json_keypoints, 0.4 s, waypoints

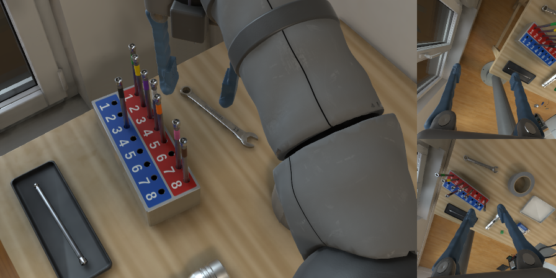R 585 -226 254, 0 0 -100, 17 -99 0, 55. L 563 129 241, 0 0 -100, -22 -98 0, 124. Camera 249 -379 713, 50 20 -84, 41 -91 2
{"right": {"points": [585.6, -225.4, 374.2, 578.7, -188.7, 254.2, 591.6, -262.5, 254.2]}, "left": {"points": [562.9, 129.1, 360.7, 547.0, 59.0, 240.6, 578.7, 199.4, 240.7]}}

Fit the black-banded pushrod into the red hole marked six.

{"right": {"points": [599.1, -120.7, 357.4, 589.5, -103.2, 237.4, 609.2, -138.0, 237.4]}, "left": {"points": [562.8, 129.3, 360.7, 546.9, 59.1, 240.8, 578.7, 199.5, 240.7]}}
